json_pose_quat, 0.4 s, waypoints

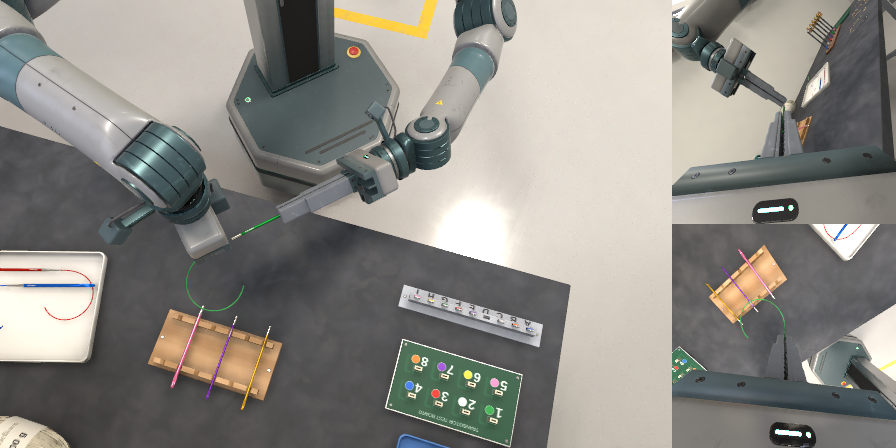R 638 -463 1017, 0 0 -100, -100 0 0, 2. L 639 -344 1007, 0 -100 0, -67 0 -74, 4. Camera 947 -422 1775, -31 17 -94, 48 88 0
{"right": {"position": [0.638, -0.463, 1.017], "rotation": [0.001, 0.707, -0.708, 0.000], "gripper": 0.002}, "left": {"position": [0.639, -0.344, 1.007], "rotation": [0.254, 0.253, -0.660, 0.660], "gripper": 0.004}}

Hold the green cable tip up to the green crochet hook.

{"right": {"rotation": [0.001, 0.706, -0.708, 0.001], "gripper": 0.000}, "left": {"position": [0.639, -0.353, 1.006], "gripper": 0.000}}
